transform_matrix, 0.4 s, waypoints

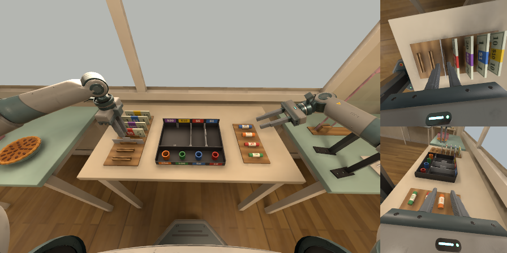R 600 -365 121, 1 87 -50, 100 -1 0, 44. L 549 337 101, 0 0 -100, 100 -2 0, 22. Base. Head 0 47. Camera 135 -1 586, 68 0 -73, 0 -100 0
right matrix: 0.005 1.000 0.010 0.600 0.497 -0.012 0.868 -0.365 0.868 0.001 -0.497 0.121; gripper: 0.044
left matrix: 0.017 1.000 -0.002 0.549 1.000 -0.017 0.002 0.337 0.002 -0.002 -1.000 0.101; gripper: 0.022
base: 0.000 0.000 0.000
head: 0.002 0.814

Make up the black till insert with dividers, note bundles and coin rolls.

right matrix: 0.004 1.000 0.010 0.600 0.501 -0.011 0.866 -0.366 0.866 0.002 -0.501 0.121
left matrix: -0.006 1.000 0.000 0.548 1.000 0.006 0.002 0.337 0.002 0.000 -1.000 0.087
base: 0.000 0.000 0.001
